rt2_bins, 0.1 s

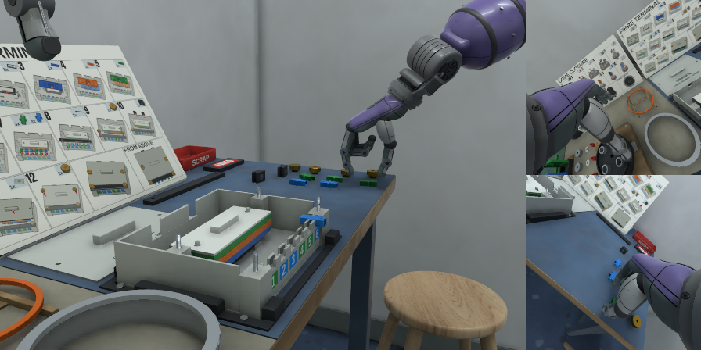R 336 -313 39, 0 0 -100, 99 17 0, 25, tips 15 19 124, 15 75 125, 7 44 74, -10 40 66. L 411 353 255, 0 0 -100, -100 0 0, 96, tips 15 12 123, 21 -106 124, 4 -106 125, -13 -107 122. Base. Camera 153 520 245, 41 -87 -25, -90 -43 -1

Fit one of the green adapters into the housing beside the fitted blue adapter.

0 128 124 127 128 128 128 189 128 128 128 128 128 128 128 128 128 128 128 128 128 128 128 128 128 128 0 128 128 128 128 128 128 128 128 128 128 128 128 128 128 128
